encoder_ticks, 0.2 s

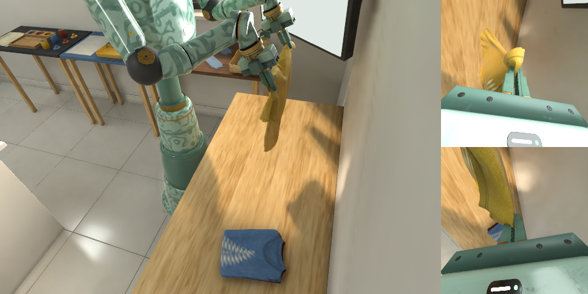R joints 45 33 -64 103 60 -98 -1, 487 -158 500, 46 0 -89, 89 0 46, 3. L joints 19 2 -22 101 36 -114 149, 484 131 497, 45 0 -89, 89 0 45, 5. Torso joints 759. Base. Camera 634 -915 1015, -30 64 -71, 94 34 -9
2555,2428,1325,3218,2729,937,2037,3,2261,2069,1796,3199,2457,756,3746,5,759,0,0,2048

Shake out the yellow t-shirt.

2556,2428,1324,3223,2725,933,2041,2,2259,2067,1796,3205,2451,756,3751,3,759,0,0,2048
